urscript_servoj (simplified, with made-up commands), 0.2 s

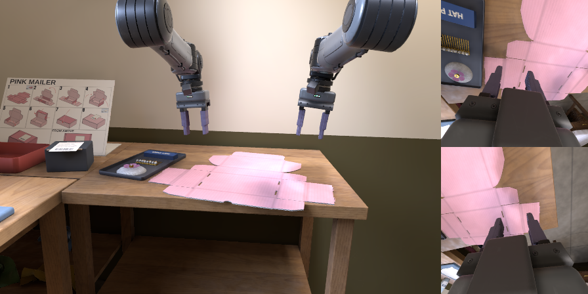R joints -12 -4 -13 97 9 -85 4, 349 -123 948, -1 10 -99, 0 -99 -10, 52. L joints -13 -8 6 96 0 -84 -8, 348 224 929, 0 -10 -99, 0 -99 10, 52. Torso joints 705. Base. Camera -635 -127 1130, 94 26 -24, 27 -96 2
right: servoj([-0.2083, -0.0678, -0.2349, 1.6940, 0.1494, -1.4893, 0.0655])
right: rq_move(115)
left: servoj([-0.2209, -0.1311, 0.1084, 1.6802, 0.0074, -1.4624, -0.1416])
left: rq_move(114)
set_torso([0.705])
set_base([0.000, 0.000, 0.0000])

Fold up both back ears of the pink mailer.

right: servoj([-0.1685, -0.0995, -0.1749, 1.5253, 0.1201, -1.3610, 0.0372])
left: servoj([-0.1695, -0.1268, 0.1302, 1.5241, 0.0000, -1.3537, -0.1491])
